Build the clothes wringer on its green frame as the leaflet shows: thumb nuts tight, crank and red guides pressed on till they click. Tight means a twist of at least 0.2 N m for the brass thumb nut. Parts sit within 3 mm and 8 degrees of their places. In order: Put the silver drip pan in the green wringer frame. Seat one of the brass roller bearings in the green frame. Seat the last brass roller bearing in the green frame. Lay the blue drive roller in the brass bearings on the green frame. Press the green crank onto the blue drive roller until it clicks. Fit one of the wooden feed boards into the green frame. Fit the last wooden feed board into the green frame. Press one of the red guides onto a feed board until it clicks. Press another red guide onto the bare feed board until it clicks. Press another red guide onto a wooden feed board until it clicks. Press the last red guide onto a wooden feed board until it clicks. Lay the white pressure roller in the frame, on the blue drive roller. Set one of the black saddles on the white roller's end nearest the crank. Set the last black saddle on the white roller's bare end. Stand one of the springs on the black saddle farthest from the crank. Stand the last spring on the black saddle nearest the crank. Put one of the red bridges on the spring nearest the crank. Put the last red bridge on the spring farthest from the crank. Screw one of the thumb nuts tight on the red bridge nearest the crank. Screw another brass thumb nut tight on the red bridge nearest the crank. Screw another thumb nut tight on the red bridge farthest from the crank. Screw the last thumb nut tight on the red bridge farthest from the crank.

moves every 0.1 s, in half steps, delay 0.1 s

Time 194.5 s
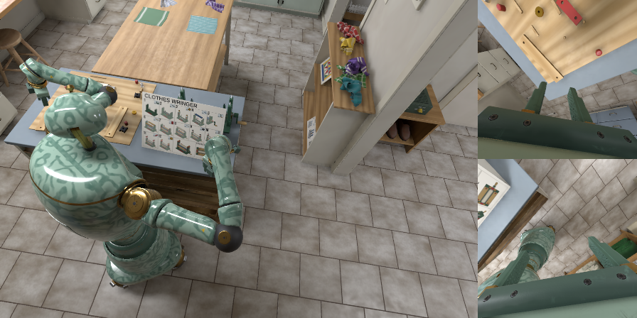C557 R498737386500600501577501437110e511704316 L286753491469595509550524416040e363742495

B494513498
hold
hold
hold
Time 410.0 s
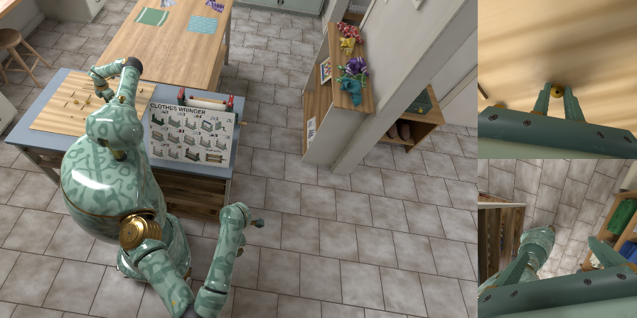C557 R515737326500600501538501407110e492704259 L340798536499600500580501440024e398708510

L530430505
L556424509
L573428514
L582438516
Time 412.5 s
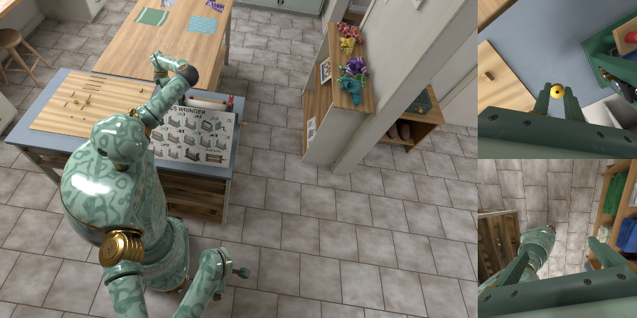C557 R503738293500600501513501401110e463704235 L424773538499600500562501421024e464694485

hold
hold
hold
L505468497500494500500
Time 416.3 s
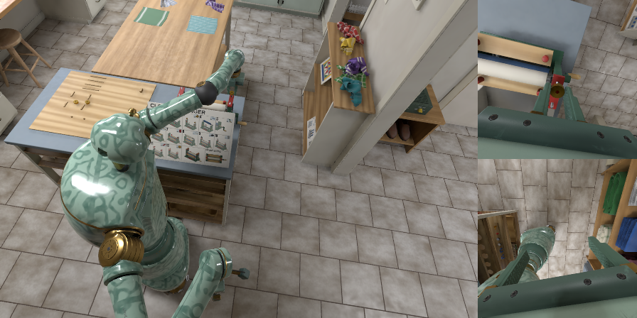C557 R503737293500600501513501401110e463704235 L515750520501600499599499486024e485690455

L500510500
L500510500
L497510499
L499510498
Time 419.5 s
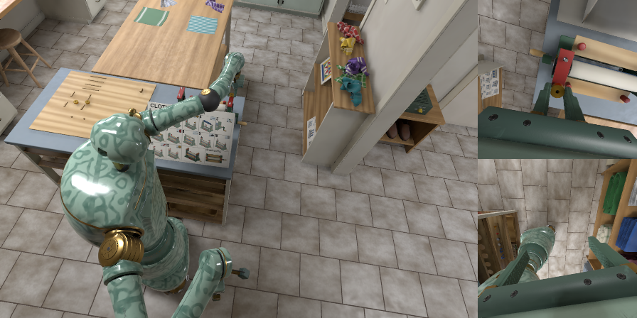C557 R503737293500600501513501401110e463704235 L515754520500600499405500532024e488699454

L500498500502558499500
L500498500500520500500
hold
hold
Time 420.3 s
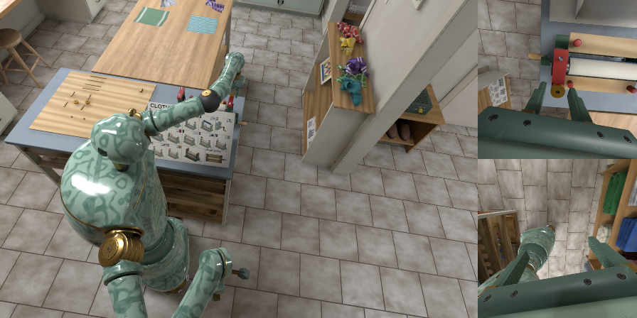C557 R503737293500600501513501401110e463704235 L516754520500600500400500509040e488699454

L498500501500392500500
L498500501500392500500
L499500498500394500500
L499500498500394500500e497488499
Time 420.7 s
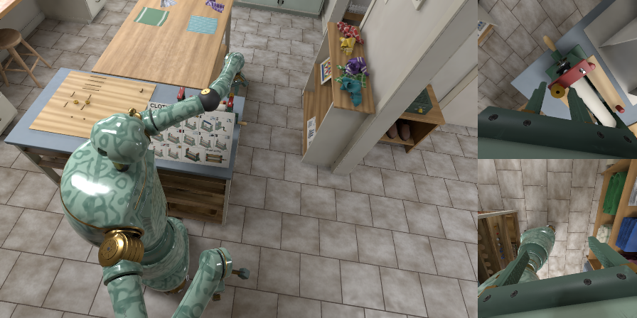C557 R503737293500600501513501401110e463704235 L516754520500600500418500443040e488698454

L497498499500394500500
L498498501500394500500
L500500500498394501500
L500500500498392501500
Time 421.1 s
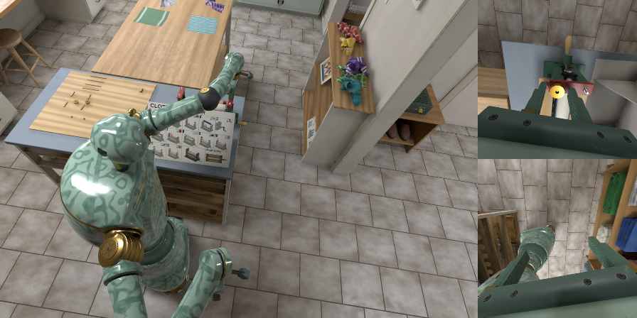C557 R503737293500600501513501401110e463704235 L516755520500600500491500400040e487696454

L498498501500392500500
L497498499500394500500
L499498498500394500500
L500500500500394500500e496488502
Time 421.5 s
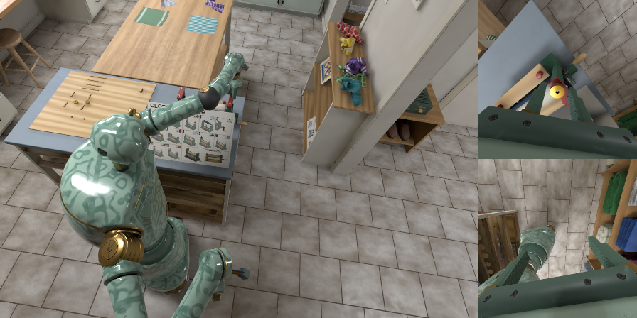C557 R503737293500600501513501401110e463704235 L515754520500600500557500418040e487696454

L500500500500394500500
L498498501500394500500
L499500498500392500500
L499500498500394500500
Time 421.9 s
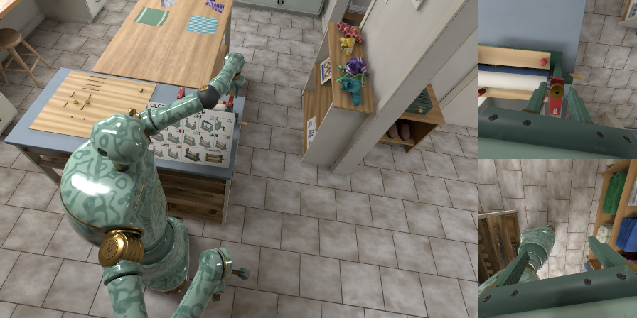C557 R503737293500600501513501401110e463704235 L515754520500600500598500482040e487694454

L499500498500394500500
L498498501500394500500
L498498501499394498500
L500500500499394498500e499494503
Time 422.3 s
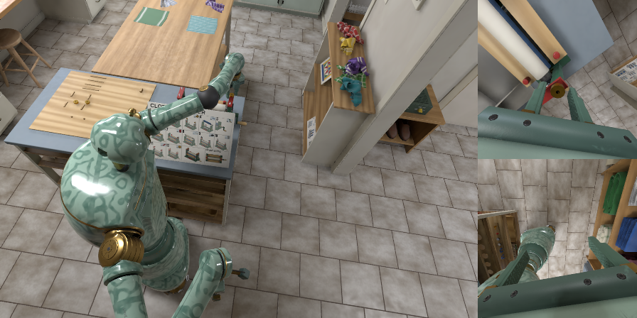C557 R503737293500600501513501401110e463704235 L515754520500600500582500557040e487694454

L500500500500392500500
L500498500500392500500
L497498499500394500500
L497498499500402500500e497492504
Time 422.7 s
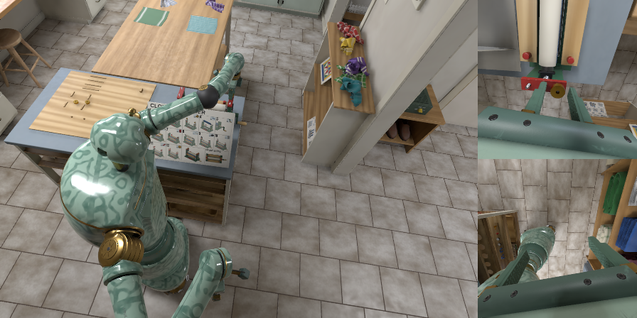C557 R503738293500600501513501401110e463704235 L515755520501600500518500598040e486694454

L498500501500438500500
L500500500500476500500
hold
L500498500
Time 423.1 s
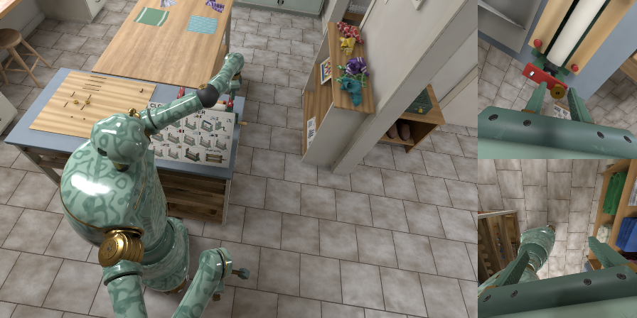C557 R503737293500600501513501401110e463704235 L515755520500600500480500598040e486693454

hold
L498498501500508500460
L498500501500544500500
L500500500500584500500
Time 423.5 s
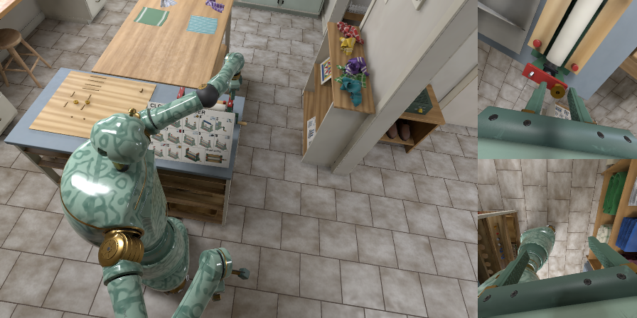C557 R503737293500600501513501401110e463704235 L515755520500600500493500600040e486693455

L501500502500604500500
L501498502500608500500
L498498501499608498500
L499498503501608497500
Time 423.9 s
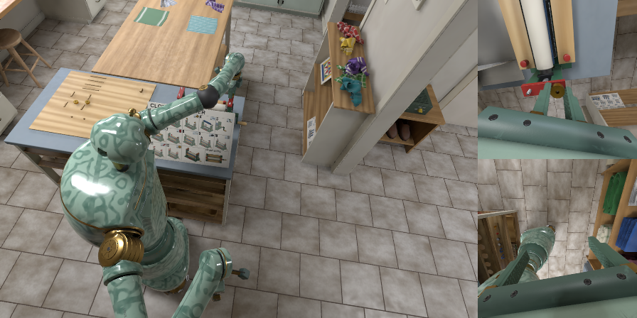C557 R503737293500600501513501401110e463704235 L516755520500600499565501576023e486694455

L498498501502608499500
L500498500502608499500
L500498500500610500500
L500498500500610500500
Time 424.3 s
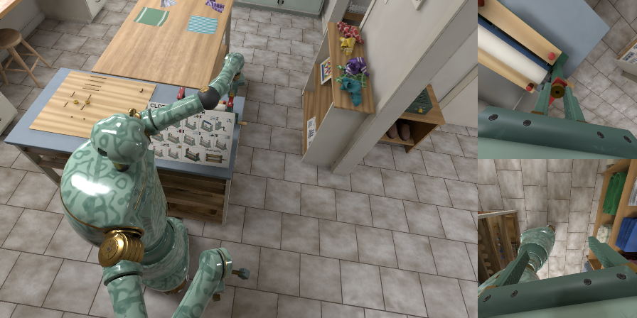C557 R503737293500600501513501401110e463704235 L515755520500600500599500516023e487695454

L501498502500608500500
L500498500502608499500
L500498500502608499500
L499498498500608500500
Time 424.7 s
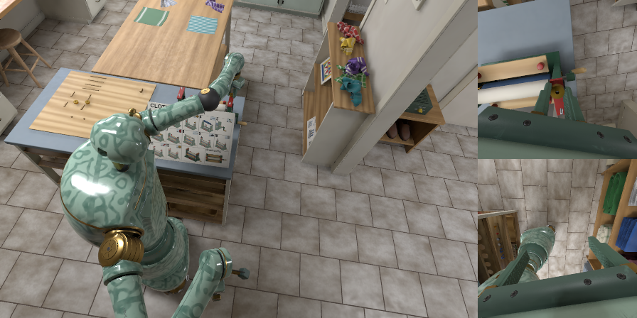C557 R503737294500600501513501401110e463704235 L515755520500600500580500440023e488697454

L500498500500608500500
L500498500500610500500
L500498500502610499500
L500498500502608499500
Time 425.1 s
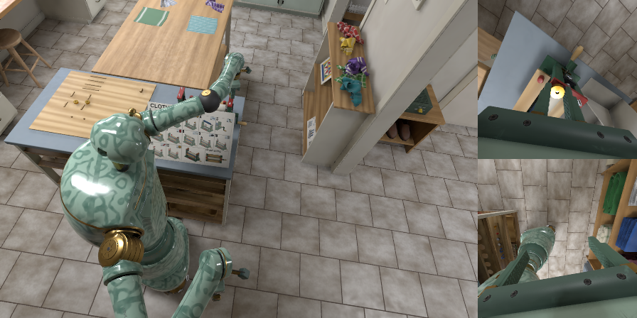C557 R503737293500600501513501401110e463704235 L515755520500600500503500400023e488700453

L500498500500608500500
L500498500500608500500
L500496500502610499500
L500496500502608499500
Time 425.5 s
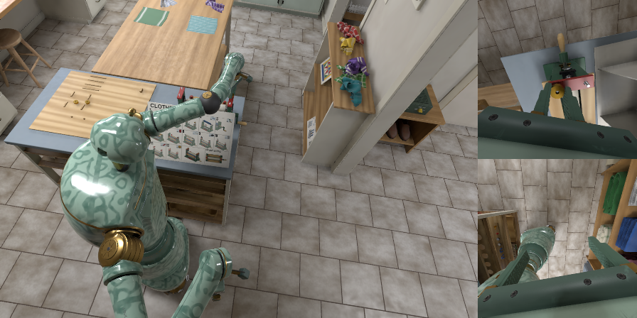C557 R503737293500600501513501401110e463704235 L515755520500600499438499421023e489702454

L500496500502608499500
L500496500502608499500
L500496500502608499500
L500496500501608497500
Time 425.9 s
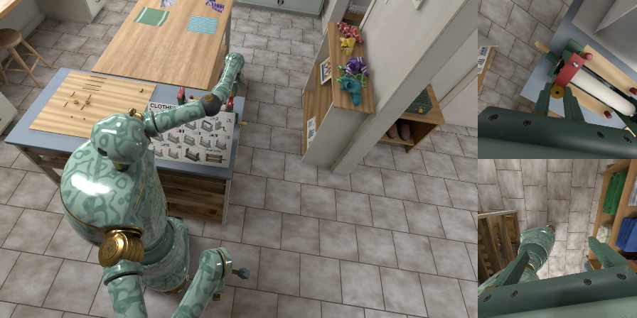C557 R503737294500600501513501401110e463704235 L515755520500600499401500489023e489705453

L500496500500608500500
L500496500502602499500
L500496500502564499500
L500496500500524500500
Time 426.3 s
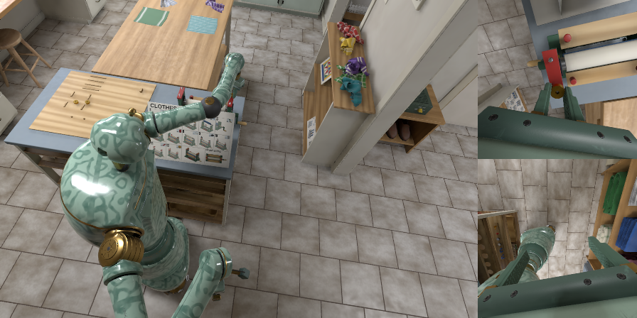C557 R503737294500600501513501401110e463704235 L515755520500600500420500560023e489708453

hold
hold
L500496500500456500517
L500496500500412500500
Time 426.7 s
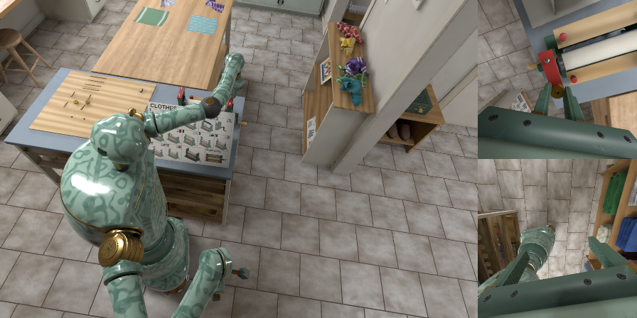C557 R503737293500600501513501401110e463704235 L515755520499600499421500561023e489708454

L500496500500392500500
L497498499500392500500
L498498501500394500500
L498498501500394500500
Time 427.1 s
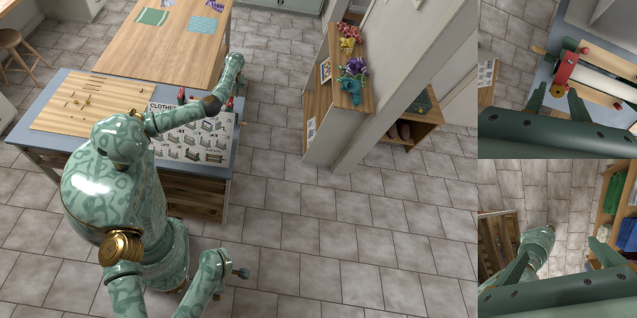C557 R503737293500600501513501401110e463704235 L515755520500600499402500479040e489705453

L498498501500392500500e497482499
L499500498500392500500
L499500498500394500500
L498498501500394500500
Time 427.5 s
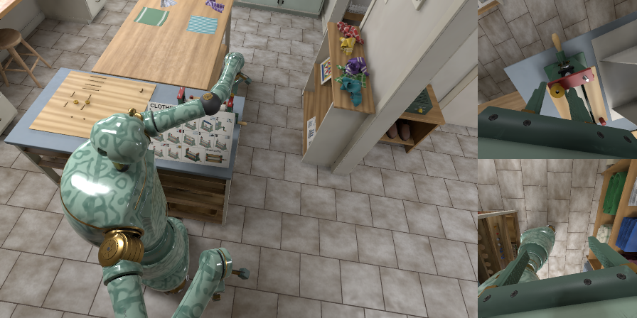C557 R503737293500600501513501401110e463704235 L515755520500600500438500421040e489703453

L498498501500394500500
L498498501498394501500
L500498500498394501500
L500498500500394500500
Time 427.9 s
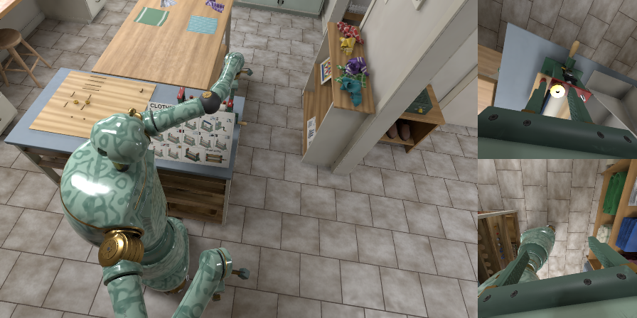C557 R503737293500600501513501401110e463704235 L515754520500600499521499402040e488700454

L498498501500392500500
L500498500500392500500
L500500500500394500500e496486502
L500500500500394500500
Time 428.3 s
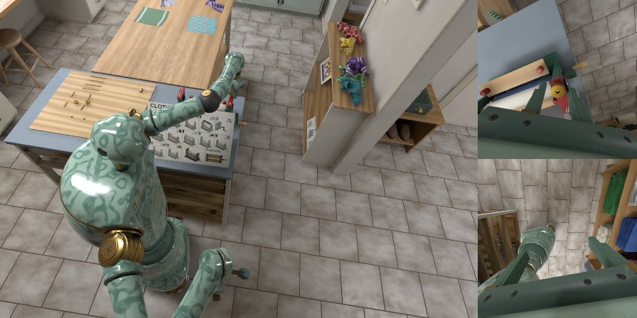C557 R503737293500600501513501401110e463704235 L516754520500600500584500446040e488699454

L497498499500394500500
L497498499500394500500
L500498500500394500500
L500498500500394500500
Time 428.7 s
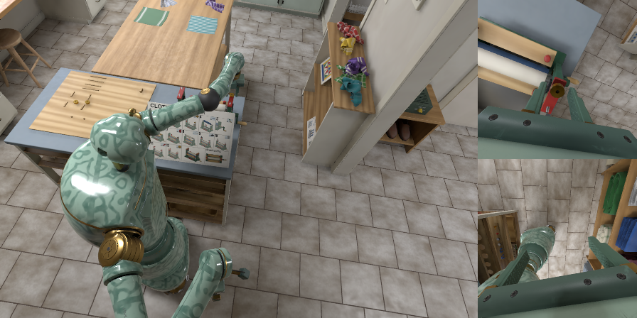C557 R503737293500600501513501401110e463704235 L515754520500600500598500521040e487697454

L500498500500394500500
L500498500500400500500
L498498501500436500500
hold
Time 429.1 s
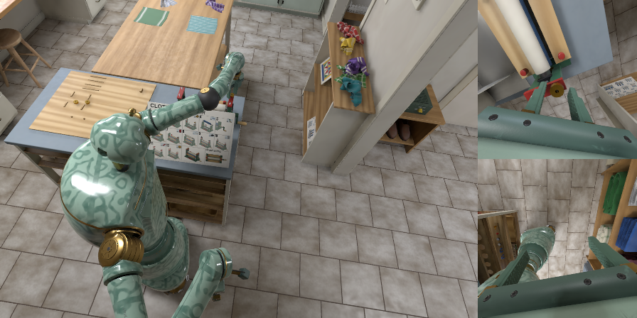C557 R503737293500600501513501401110e463704235 L516754520500600500566501575040e487697454

hold
hold
L500498500500524500460
L502498499500566500500
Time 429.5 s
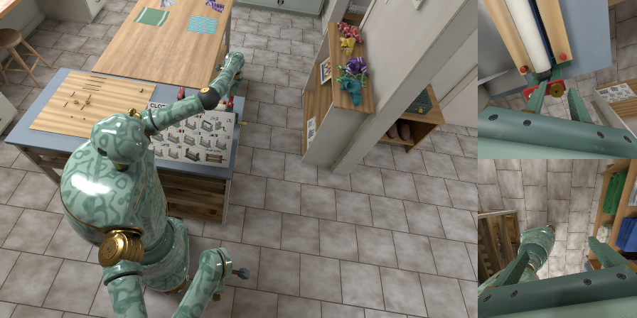C557 R503737293500600501513501401110e463704235 L515754520500600500564500576037e487696454

L502500499499596498500
L502500499499606498500
L500498500500608500500
L500498500502608499500
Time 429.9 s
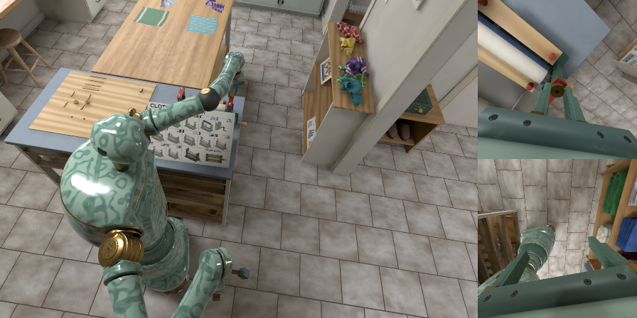C557 R503737294500600501513501401110e463704235 L515754520500600499598501519024e487698454

L500498500501608497500
L500498500499606498500
L500498500500606500500
L500498500500606500500
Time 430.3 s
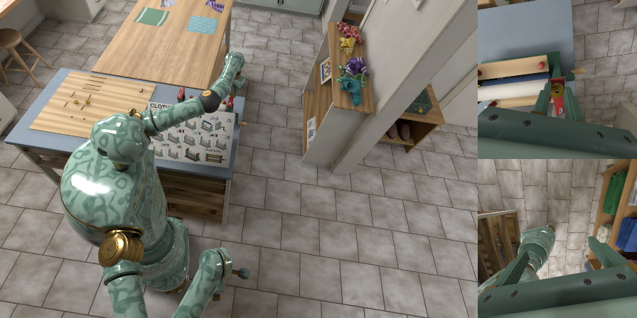C557 R503737293500600501513501401110e463704235 L516754520500600499582500443023e488700454

L500498500500608500500
L500498500500608500500
L498498501502608499500
L498498501502606499500
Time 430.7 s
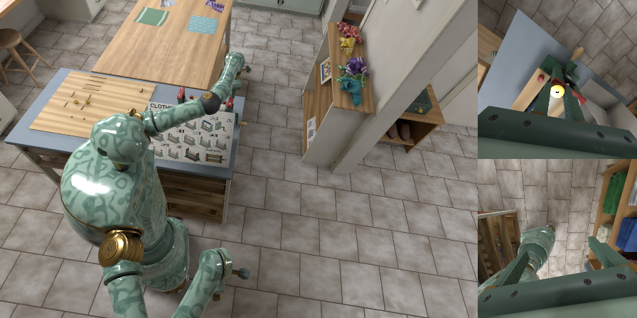C557 R503737293500600501513501401110e463704235 L516754520500600500507500400023e489703454

L498498501500606500500
L498498501500608500500
L498498501502608499500
L498498501502608499500
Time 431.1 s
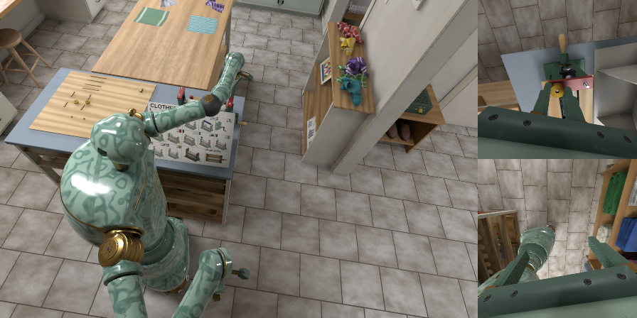C557 R503737293500600501513501401110e463704235 L515754520500600499442499418023e489705454

L499496503502606499500
L499496503502606499500
L500496500502606499500
L500496500500608500500
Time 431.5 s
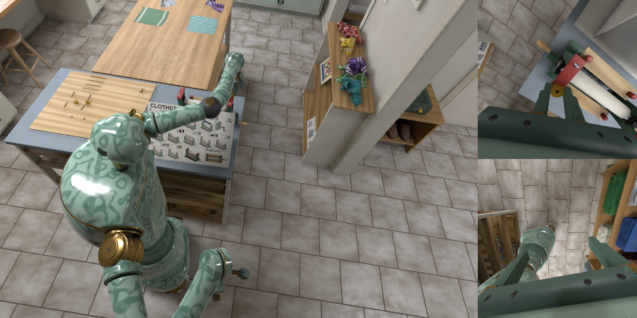C557 R503737293500600501513501401110e463704235 L515754520500600499401500483023e489709454

L500496500500608500500
L500496500502608499500
L500496500502584499500
L500496500502540499500
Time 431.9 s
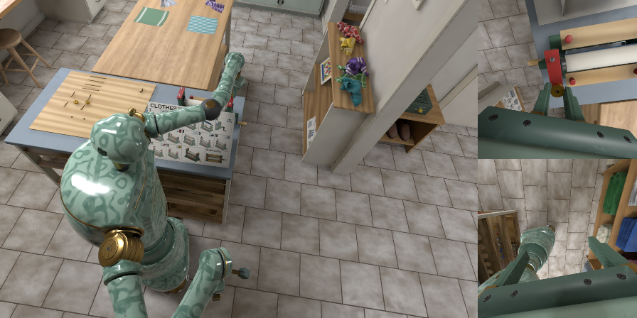C557 R503737294500600501513501401110e463704235 L515754520499600499418500557023e489712454

L500496500502510499500
hold
L502496499500500500500
hold
